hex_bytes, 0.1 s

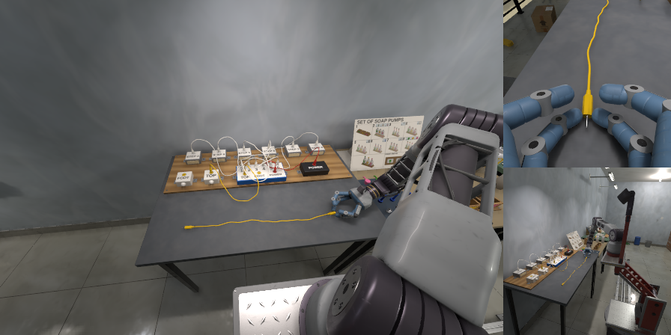R 377 663 398, -83 50 -24, -27 0 96, 22, tips 18 -19 131, 18 19 130, -18 13 146, -18 -13 147. Base. Head -6 45. Camera 692, 0 70 71, 100 0 0

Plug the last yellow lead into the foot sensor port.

80C7F9805800800800D26800800800800800800800800800800800800800800800800800
